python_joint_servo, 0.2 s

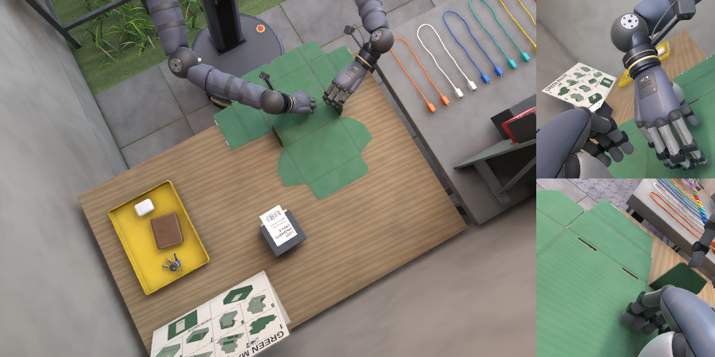R joints 55 14 -56 64 78 -69 -52, 587 -4 17, 0 1 -100, 8 100 1, 67, tips 18 5 124, 21 86 125, 4 86 125, -12 88 121, -28 89 109. L joints 49 27 -36 71 94 -65 -58, 634 98 108, 13 -38 -92, -27 87 -40, 36, tips 15 -21 124, 21 -72 125, 4 -72 125, -12 -73 122, -28 -75 109. Torso joints 675. Base. Camera 927 -303 1174, -14 7 -99, 48 88 0
right.servo_j([0.968, 0.251, -0.981, 1.122, 1.368, -1.205, -0.899])
right.gripper.move(0.067)
right.move_thumb(0.018, 0.005, 0.124)
right.move_index(0.021, 0.086, 0.125)
right.move_middle(0.004, 0.086, 0.125)
right.move_ring(-0.012, 0.088, 0.121)
right.move_little(-0.028, 0.089, 0.109)
left.servo_j([0.855, 0.471, -0.635, 1.233, 1.633, -1.131, -1.010])
left.gripper.move(0.036)
left.move_thumb(0.015, -0.021, 0.124)
left.move_index(0.021, -0.072, 0.125)
left.move_middle(0.004, -0.072, 0.125)
left.move_ring(-0.012, -0.073, 0.122)
left.move_little(-0.028, -0.075, 0.109)
torso.move(0.675)
base.move(0.000, 0.000, 0.000)

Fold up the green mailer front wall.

right.servo_j([0.941, 0.249, -0.972, 1.086, 1.385, -1.181, -0.957])
right.gripper.move(0.064)
right.move_thumb(0.015, 0.008, 0.125)
right.move_middle(0.004, 0.086, 0.126)
right.move_ring(-0.012, 0.087, 0.122)
right.move_little(-0.027, 0.089, 0.109)
left.servo_j([0.712, 0.591, -0.636, 1.566, 1.488, -0.970, -0.704])
left.move_index(0.021, -0.073, 0.125)
left.move_ring(-0.012, -0.074, 0.122)
left.move_little(-0.027, -0.076, 0.109)
torso.move(0.674)
base.move(0.000, 0.000, -0.001)
